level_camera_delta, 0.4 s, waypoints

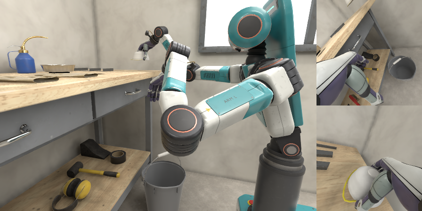R -124 -43 1275, -39 92 1, -52 -23 82, 93, tips 15 -11 121, 21 102 120, 4 101 123, -12 100 120, -29 96 102. L 23 159 750, 0 100 0, 55 0 -83, 93, tips 15 10 122, 21 -103 119, 4 -105 123, -13 -106 119, -28 -101 98. Camera 932, 0 23 97, 100 -1 0

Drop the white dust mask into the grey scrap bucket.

R632457504528468511488t500504500i500495502m500500500r500500500 L500500500
